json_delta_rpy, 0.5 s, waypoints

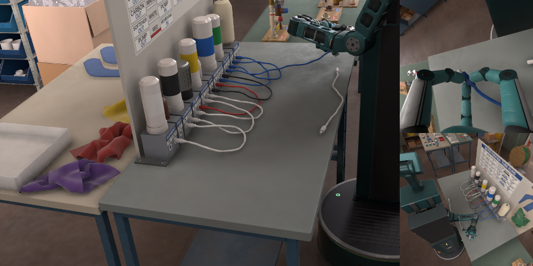R -222 -232 41, -42 39 -82, 60 -56 -57, 12, tips 0 -13 135, 13 8 136, -13 8 136. Base. Camera 1771 21 850, -79 -36 -50, -35 93 -12

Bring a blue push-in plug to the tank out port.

{"arm": {"position": {"x": 0.0, "y": -0.2, "z": 21.7}, "rotation": {"roll": 0.2, "pitch": -0.1, "yaw": 0.1}, "grip": 0.00, "thumb": {"thumb_x": 0.0, "thumb_y": 3.0, "thumb_z": -1.8}, "index": {"index_x": -11.6, "index_y": -5.6, "index_z": -8.6}, "middle": {"middle_x": 11.6, "middle_y": -5.5, "middle_z": -8.6}}}
